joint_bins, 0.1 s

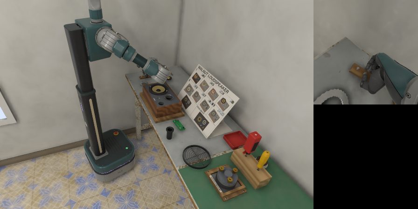R joints 50 39 -85 105 65 -38 -15, 418 38 15, 2 9 -100, 21 97 9, 8, tips 17 30 106, 18 64 108, 6 43 74, -10 40 66, -22 39 60. Torso joints 770. Base. Camera -392 -1242 898, 47 63 -62, 82 -57 3

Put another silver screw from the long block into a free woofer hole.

128 128 128 128 128 128 128 12 128 132 128 128 124 128 128 128 128 128 128 128 128 128 128 128 128 128 128
